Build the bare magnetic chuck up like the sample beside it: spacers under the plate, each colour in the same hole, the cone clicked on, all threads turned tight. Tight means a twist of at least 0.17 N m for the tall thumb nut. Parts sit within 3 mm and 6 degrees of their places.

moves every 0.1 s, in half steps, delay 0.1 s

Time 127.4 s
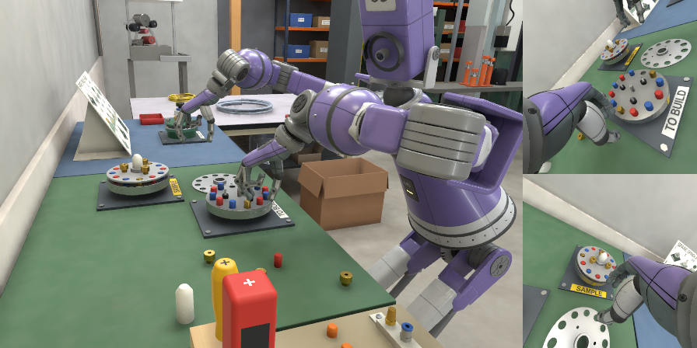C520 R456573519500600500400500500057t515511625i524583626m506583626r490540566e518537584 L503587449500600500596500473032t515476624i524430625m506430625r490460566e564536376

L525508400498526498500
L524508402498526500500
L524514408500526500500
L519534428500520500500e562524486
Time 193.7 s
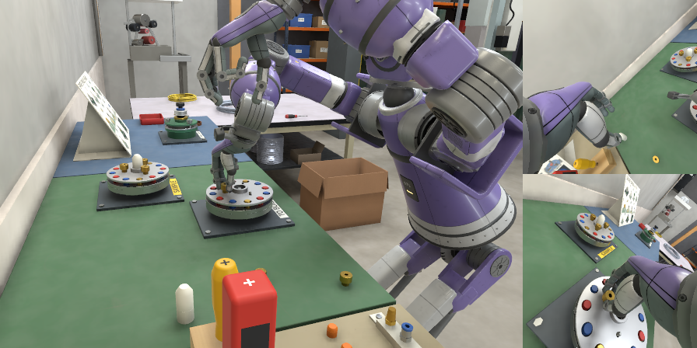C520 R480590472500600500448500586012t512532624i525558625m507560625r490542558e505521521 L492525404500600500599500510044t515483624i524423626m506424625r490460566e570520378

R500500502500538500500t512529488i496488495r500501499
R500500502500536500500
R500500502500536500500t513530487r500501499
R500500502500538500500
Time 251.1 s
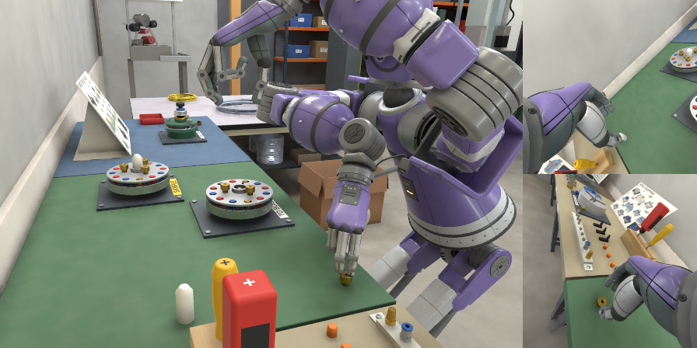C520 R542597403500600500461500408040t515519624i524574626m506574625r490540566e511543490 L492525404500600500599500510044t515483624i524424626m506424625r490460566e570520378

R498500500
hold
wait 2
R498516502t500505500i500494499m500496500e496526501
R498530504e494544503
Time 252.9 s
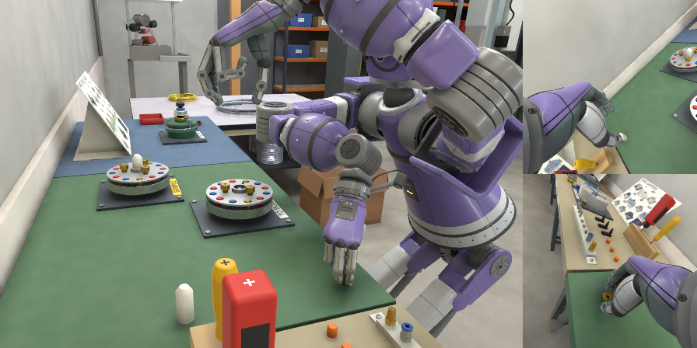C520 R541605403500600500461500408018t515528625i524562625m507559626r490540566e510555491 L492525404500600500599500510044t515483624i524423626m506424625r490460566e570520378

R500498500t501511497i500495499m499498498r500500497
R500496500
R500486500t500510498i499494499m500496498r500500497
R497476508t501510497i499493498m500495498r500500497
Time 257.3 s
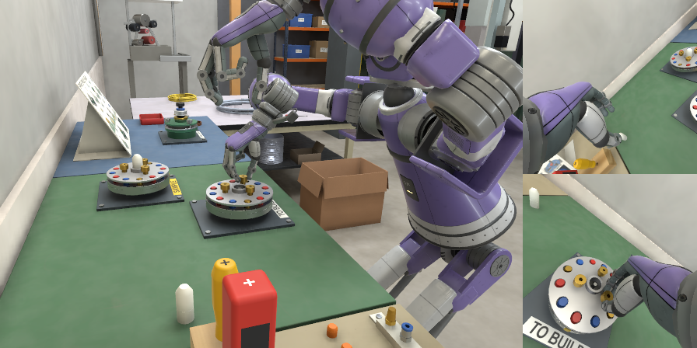C520 R490588484501600500406501466014t514531624i523560625m506558625r490543556e505549568 L492525404500600500599500510044t515483624i524423626m506424625r490460566e570520378

R504502500502608500500e481412397
R504500500502610500500e495402397
R504500500504608500500e508406400
R502500498504608499500e520408404
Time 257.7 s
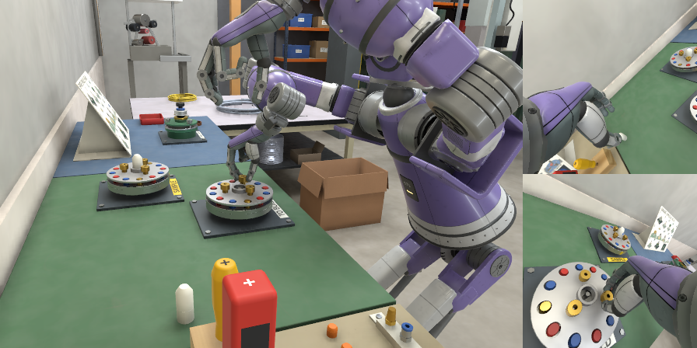C520 R491588484500600499415501552014t514531624i523561625m506558625r490543556e501533547 L492525404500600500599500510044t515483624i524423626m506424625r490460566e570520378

R502500498502608498500e527422413
R502500498500608500500e519458432
R502500498500608500500
R502500498500608500500
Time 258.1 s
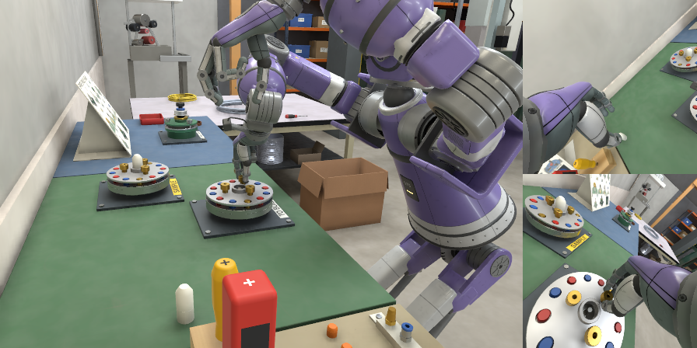C520 R491588484500600500479500598014t514531624i523561625m506558625r490543556e505518530 L492525404500600500599500510044t515483624i524424626m506424625r490460566e570520378

R500500498500606500500
R500500498500606500500e495514495
R500500498500608500500
R500500498500608500500
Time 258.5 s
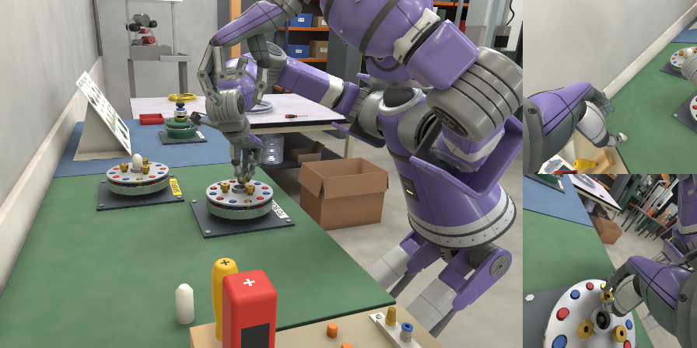C520 R491588484500600500546500589014t514531624i523561625m506558625r490543556e504522526 L492525404500600500599500510044t515483624i524423626m506424625r490460566e570520378

R500500498500606500500t503515496i499489497
R498500498500606500500
R498500498500604500500
R498500500500608500500
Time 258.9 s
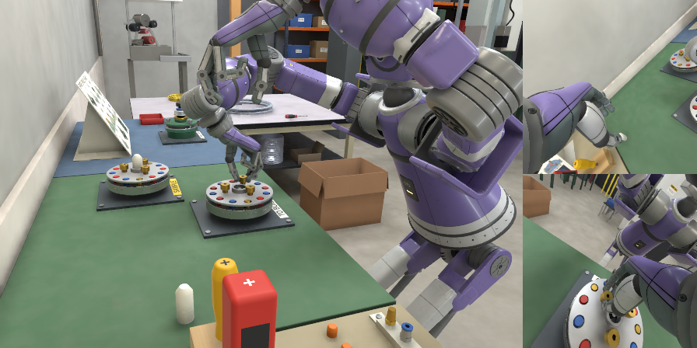C520 R491588483500600500598500519014t515531624i524560625m506558625r490543556e502524533 L492525404500600500599500510044t515483624i524424626m506424625r490460566e570520378

R498500500500606500500e508512594
R498500500500608500500e515518605
R498500502498608500500e525512606
R500500502500606502500t502514496m500497498e534512603
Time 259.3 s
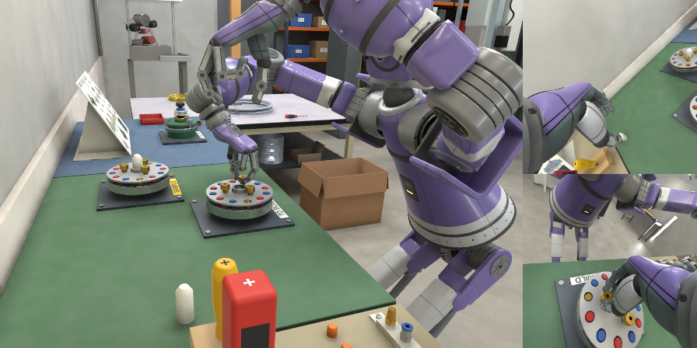C520 R491588483500600501582500443014t515530624i524560625m506558625r490543556e504526552 L492525404500600500599500510044t515483624i524423626m506424625r490460566e570520378

R500500502500606502500t503516495i497489496m500496498e537514593
R500500502500602500500e539506577
R500500502498598500500
R500500502498564502500
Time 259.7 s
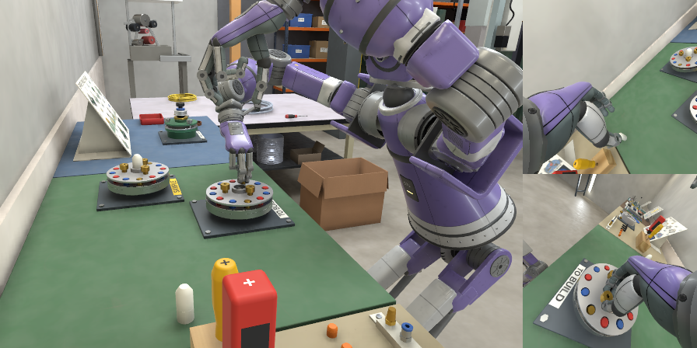C520 R490588483501600501519500402014t514531624i523560625m506558625r490543556e511528571 L492525404501600500599499510044t515483624i524423626m506424625r490460566e570520378

R500500500500526502500
R500500500
hold
R500500500500498500500t503513497i499491497m500496499
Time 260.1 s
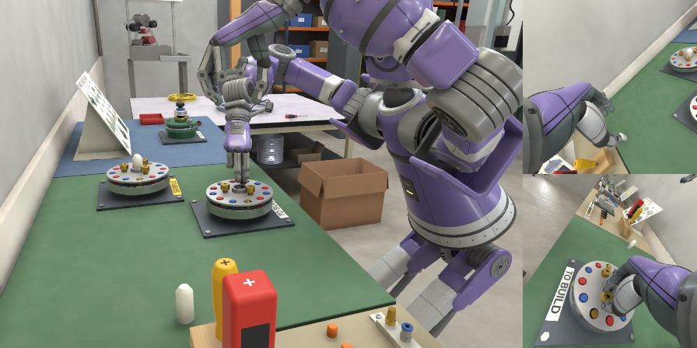C520 R490588483500600500498500400014t514530624i523560625m506558625r490543556e515525575 L492525404500600500599500510044t515483624i524423626m506424625r490460566e570520378

R502498500500494500500t501505499i500497499m500499500
R504498500500488500500t500499500i500501500m500501500e494516501
R504496500500478500500t500499500
R502494502500466500500t500499500i499502500m500502500
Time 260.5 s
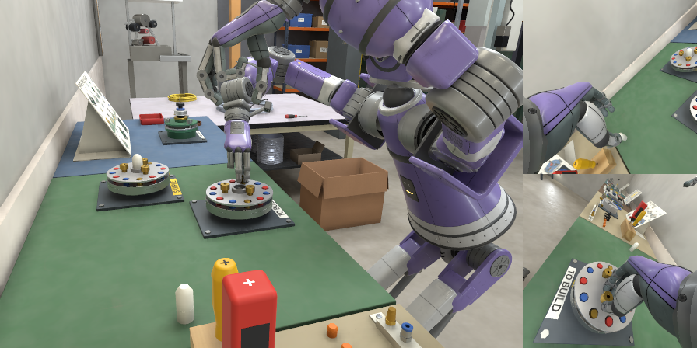C520 R491588483500600500505500400017t513529625i524561626m506559625r490543556e515526575 L492525404500600500599500510044t515483624i524423626m506424625r490460566e570520378

R500496502500438500500t500498500i500502500m500502500
R500498500500410500500t500495500i500505500m500506500r500500501
R500500500500396500500t501497500i500506500m500508499r500499505
R500500498500392500500i500504500r500498507
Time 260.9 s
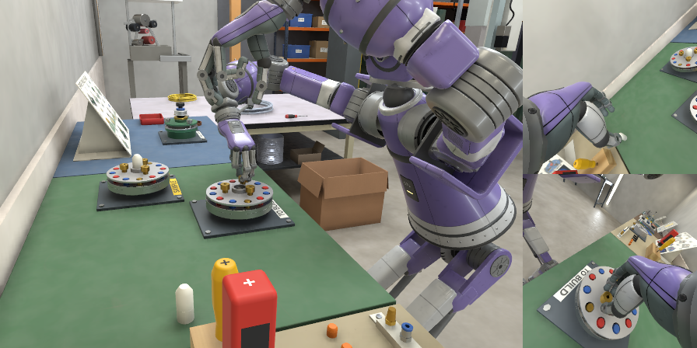C520 R491587484500600500554500416024t513526625i523565626m506564625r490543556e509532569 L492525404500600500599500510044t515483624i524424626m506424625r490460566e570520378

R500500498500392500500m501503500r500498507
R500500500502394500500t501500500r500499505e472500404
R500502500502392500500r500500503
R498500498502394500500m500499500r500500502
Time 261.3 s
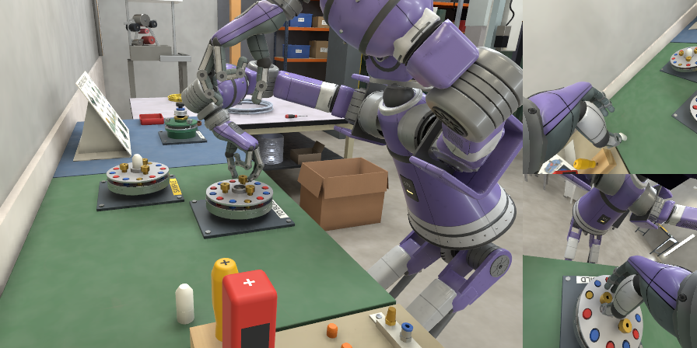C520 R491587484500600499598499480029t515525625i523568626m507569625r490540564e501535551 L492525404500600500599500510044t515483624i524423626m506424625r490460566e570520378

R498502498502394502500e496482417
R500500500500392502500e509452427
R500498500502392502500e521432430
R500498500502392502500e521442444
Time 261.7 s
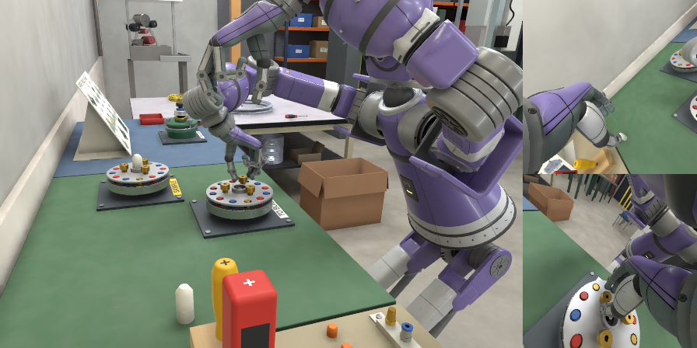C520 R491587484501600499583500556028t515525625i523568626m506568625r490540566e500531533 L492525404501600500599499510044t515483624i524423626m506424625r490460566e570520378

R498500502500394502500e523448465
R498500502500394502500
R500500500500394502500
R500500500500394500500e508480519
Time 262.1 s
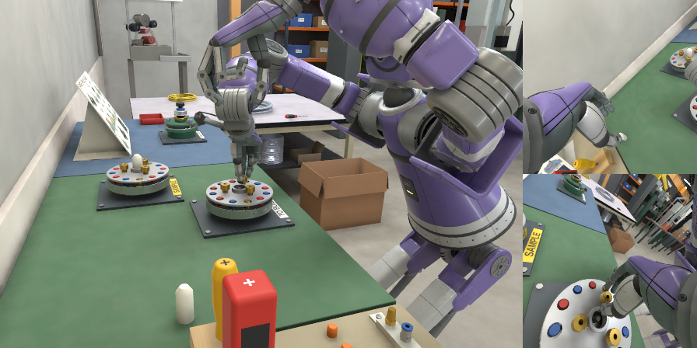C520 R491587484500600500527500596028t515525625i523568626m506568625r490540566e505520526 L492525404501600500599499510044t515483624i524423626m506424625r490460566e570520378

R500500500500396500500
R500500500500394500500e509478543
R500500500500392500500
R500498500500392500500
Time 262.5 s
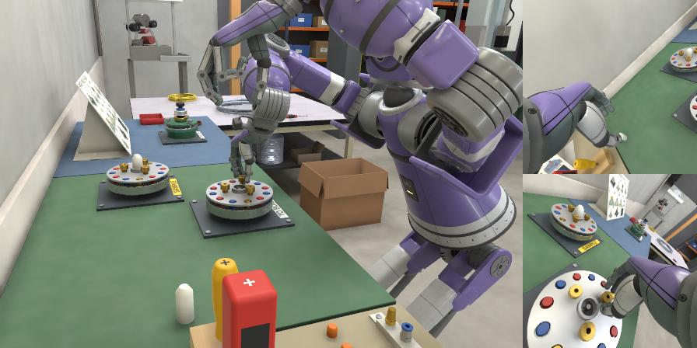C520 R491587484500600500443500582028t515525625i523568626m506568625r490540566e506516532 L492525404500600500599500510044t515483624i524423626m506424625r490460566e570520378

R500498500498394500500
R500500500498394498500e499538603
R500502500498396500500
R500502502498396500500
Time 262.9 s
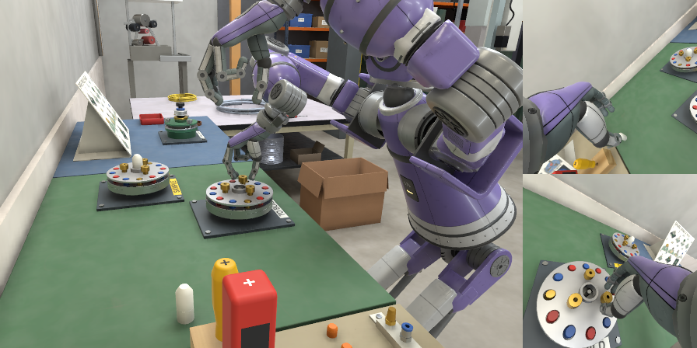C520 R491587483501600500401501516028t515525625i523568626m506568625r490540566e507519550 L492525404500600500599500510044t515483624i524423626m506424625r490460566e570520378

R500500502500394500500
R500500502498398500500
R498500502498434500500
R498500502498478500500
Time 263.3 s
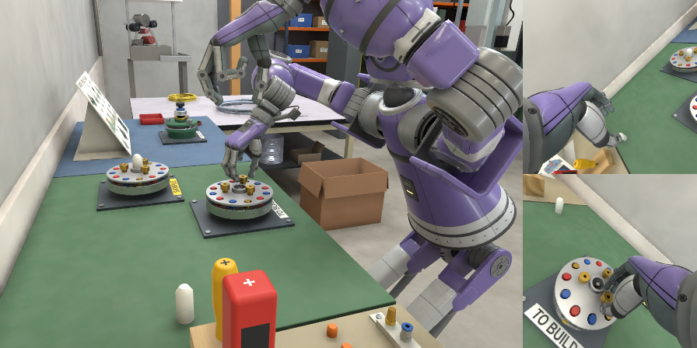C520 R491587484500600501414500449028t515525625i523568626m506568625r490540566e511528571 L492525404500600500599500510044t515483624i524423626m506424625r490460566e570520378

R498500498498496498500
hold
hold
hold
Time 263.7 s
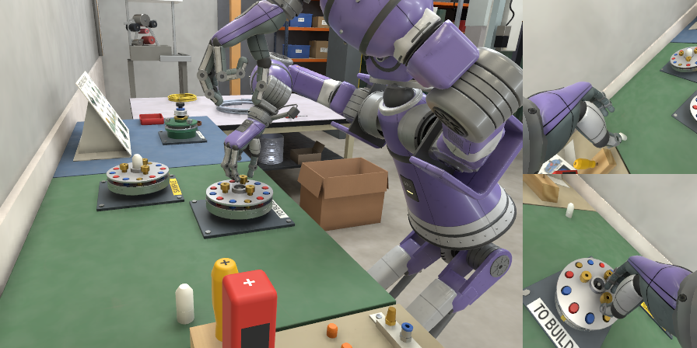C520 R491587483500600500420500440028t515525625i523568626m506568625r490540566e513530574 L492525404500600500599500510044t515483624i524423626m506424625r490460566e570520378

hold
R500506500500502500500t500506500i500494500m500495500
R500510500500504500500m500490500
R502508500500504500500t500506500i500494500m500495500
R500504500500512500500t500500499i500494500m500495500
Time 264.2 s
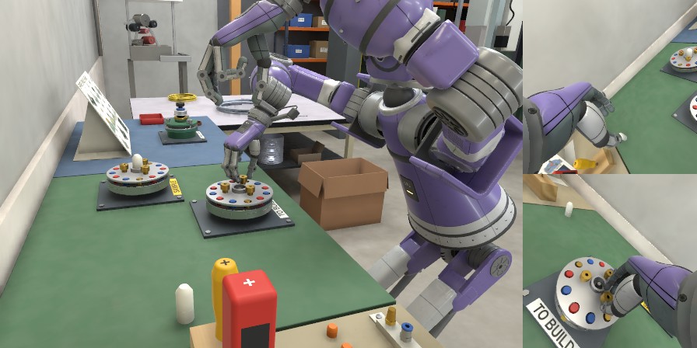C520 R491588484500600500419500441020t515528625i523564626m506564625r490540566e512530574 L492525404500600500599500510044t515483624i524423626m506424625r490460566e570520378

R500502500502548498500t501508498i500496499m500497499e485474460
R500502500502586498500t502523492i499490496m499489495r500500498
R500502500502608500500t504536484i497484493m499483491r500500497
R500500500502614502500t505537481i497483492m499481489e470466385
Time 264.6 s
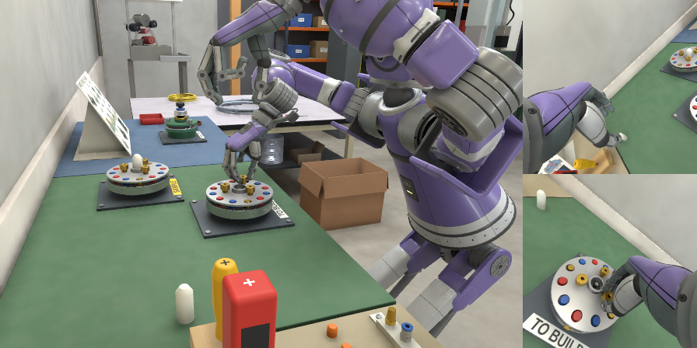C520 R491588484501600500407501462016t515530624i524560626m507562626r490540566e509526566 L492525404500600500599500510044t515483624i524423626m506424625r490460566e570520378

R500500502502610502500t505537482i497482493m498480490r500500497
R500498502502610500500m497479489r500500497
R500500502502612500500i496484493m498480490e496482405
R498500502502610500500t504533484i495483492m505490495r500500497e504478416
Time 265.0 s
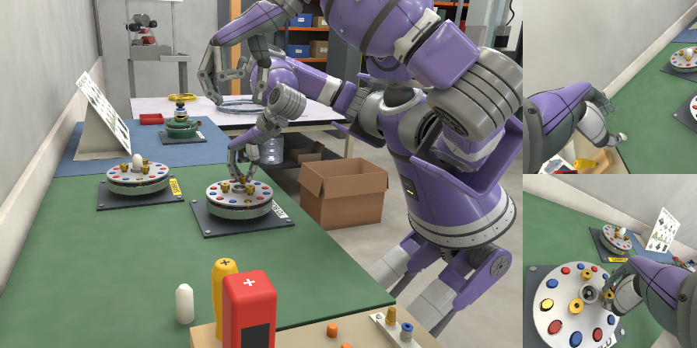C520 R491588483501600499409501542010t515533623i525559625m503558624r490540562e504522543 L492525404500600500599500510044t515483624i524423626m506424625r490460566e570520378

R498498502502610500500t503529487i495484493m504491496e509480429
R494500497500610500500t501527489i495485494m500491496r500501497e507490442
R494500499500612502500t501524490i495486495m500492496
R496500501500610502500t501522492i495487495m501493496
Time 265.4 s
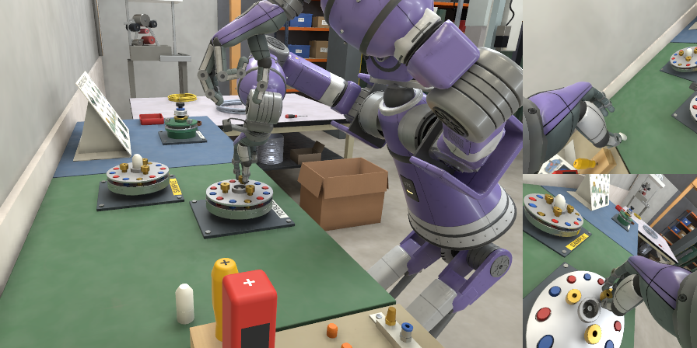C520 R491588484501600500479500598011t516533624i526561625m505558624r490541558e505518528 L492525404500600500599500510044t515483624i524423626m506424625r490460566e570520378

R496500501500612500500t502520493i496488496m501493497r500501499e493518493
R496500501500610500500t502520493i496487495
R498500502500610502500r500501499
R498500504500612502500t503521492i496486495r500501499
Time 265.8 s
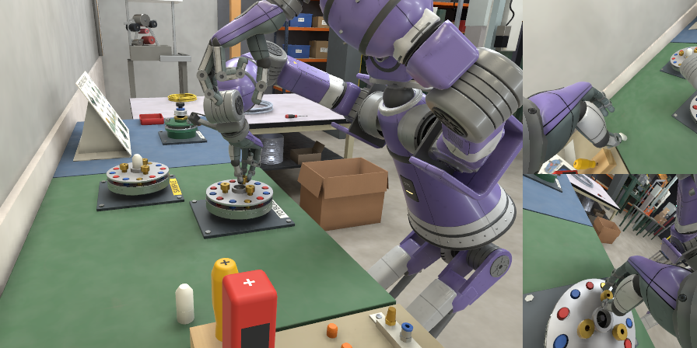C520 R491588483501600500556499583012t515533624i525561625m506559624r490542556e504522525 L492525404500600500599500510044t515483624i524423626m506424625r490460566e570520378

R500500504500610500500t503523491i496485494m500491496
R500500504500610500500t504525490
R500500502498612500500t504526490i496485494e503506587
R500500502498612500500t504527489m500490495e510508600
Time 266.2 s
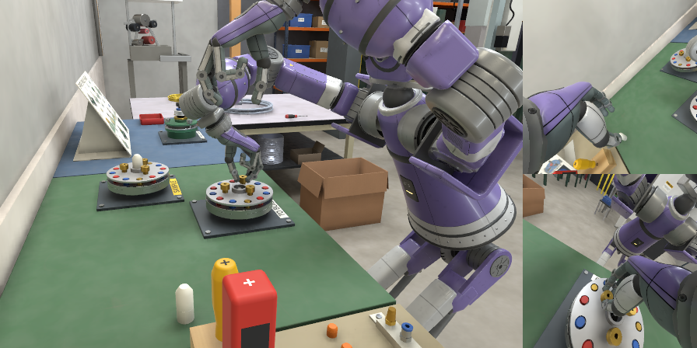C520 R491588483500600501599500515012t514532624i525560625m506559624r490543556e502524536 L492525404500600500599500510044t515483624i524423626m506424625r490460566e570520378

R502500502500612500500e517510607
R502500502500614500500e525514610
R502500502500614500500e533516609
R502500502498610500500e538520601
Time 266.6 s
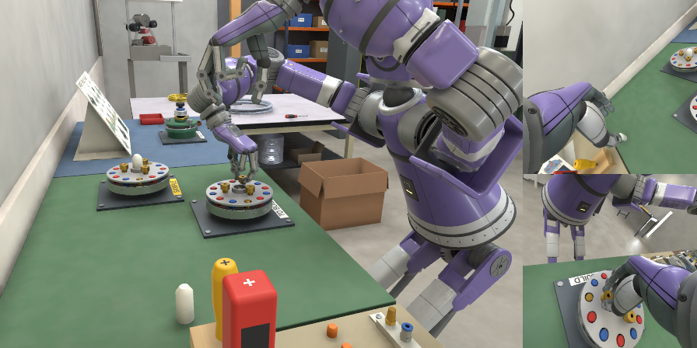C520 R490588484500600501578501438012t514532624i525560625m505559624r490543556e505526557 L492525404500600500599500510044t515483624i524423626m506424625r490460566e570520378

R502500500498608502500t505527489i496484493e540512586
R502500500498600502500
R504498499498568500500
R504498499498530500500t505528488i496483493
